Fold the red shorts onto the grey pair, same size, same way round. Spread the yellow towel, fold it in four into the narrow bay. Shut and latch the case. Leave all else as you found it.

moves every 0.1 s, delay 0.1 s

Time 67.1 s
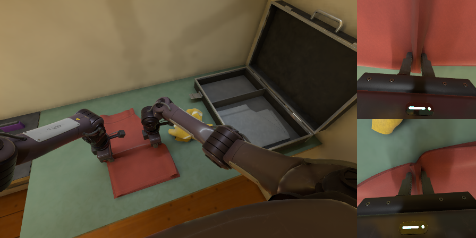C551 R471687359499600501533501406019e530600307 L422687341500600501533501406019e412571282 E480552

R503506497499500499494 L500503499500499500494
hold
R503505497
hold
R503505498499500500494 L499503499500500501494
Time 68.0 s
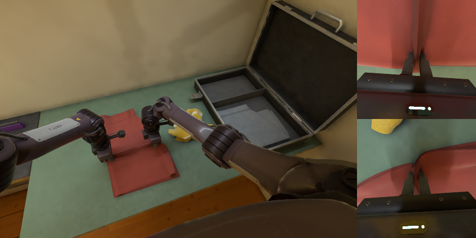C551 R471687359499600500533500406010e529600308 L422687341500600501534501406013e413571282 E480552

L499503499500500500490
R503505498
L499503499500500501496
L499502499500500501495
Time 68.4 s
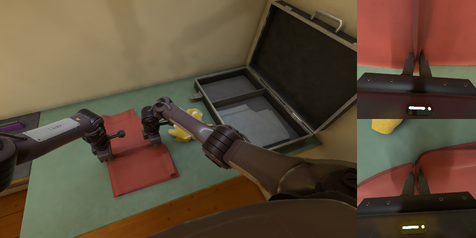C551 R471687359499600500533501406009e529600307 L422687341500600500533500406011e412571282 E480552

L499503500500500500495
hold
hold
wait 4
R502500497 L499497499501500501500
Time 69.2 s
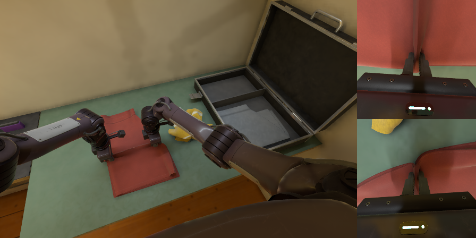C551 R471687360499600500533501406009e529600308 L422687341500600500533500406011e413571282 E480552

R502493498 L499490500
R502483499502500500500e504507494 L499480501502500501500
R501474499503500500500e505510490 L499472500503500501500
R501471498503500500500e501509491 L499470499503499502500
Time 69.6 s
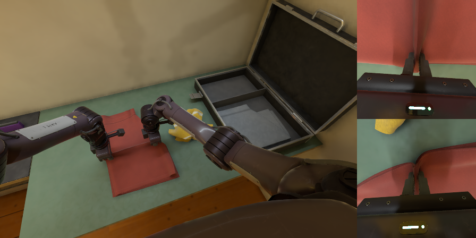C552 R472683358499600501533501406009e532602304 L422683340499600502533502406011e410567280 E480552

R500470500504500501500e499507492 L499471500503500502500
R500471502505500501500e499507491 L499472502504500502500
R500472503505500501500e497506490 L499472503505500502500
R499473504505500501500e496506490 L499472503505500502500
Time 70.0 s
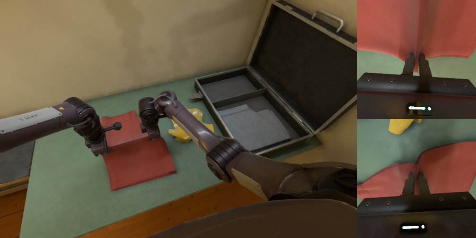C551 R471671360498600507533508406009e532607300 L422670342497600508533508406011e402558278 E480552

R499472504505500502500e495504491 L499471503505500502500
R500471503505500502500e495504492 L499472503505500502500
R500471504506500501500e495503493 L499472504505500502500
R499472505506500501500e496501495 L499472504505500502500
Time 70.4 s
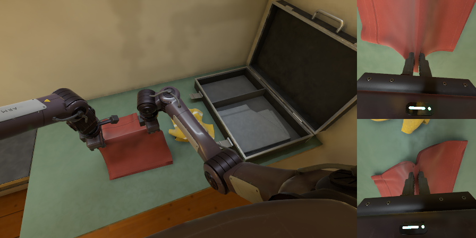C551 R471660361495599514533514407009e530610293 L421659343494599515533516407011e397551275 E480552

R499472505505500502500e496500497 L499472504505500501500
R498472505505500502500e495499499 L499472505505500502500
R498472506505500501500e496498501 L498472506504500502500
R499472507505500501500e497497503 L498472507504500502500
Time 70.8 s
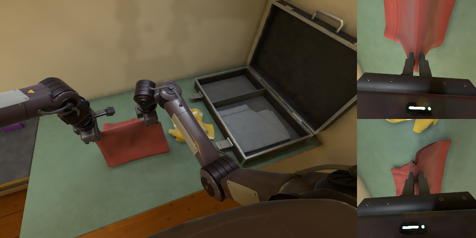C551 R470648364492597522532523408009e528611290 L420647346492597522532524408011e394544271 E480552

R499472507505500502500e498496504 L499472507505500502500
R498472507505500502500e498496505 L498472506505500502500
R498472507505500501500e498496507 L498472506505500502500
R498472508505500501500e498495508 L498472507504500502500
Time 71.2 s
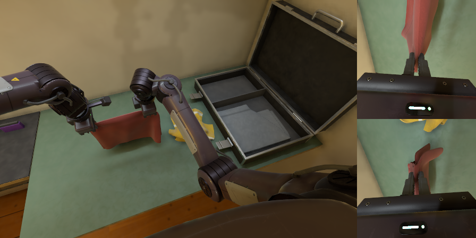C551 R468634368490595529532531410009e526611290 L419633349489595530532532411008e392538269 E480552

R498472508505500502500 L498472508504500502500
R498472508504500502500 L498472508504500501500
R498473508504500501500 L498473507504500501500
R498473507504500501500 L498472507504500502500
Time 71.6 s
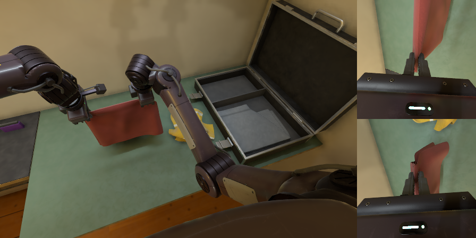C551 R467622372488593535531537412008e524608293 L418621353487592536531538413008e391533267 E480552

R498472508504500501500 L498471508504500502500
R498472508504500501500 L498472508504500502500e504488500
R499473508504500501500 L498474508504500502500e505488501
R499478507504500501500 L499479507503500501500
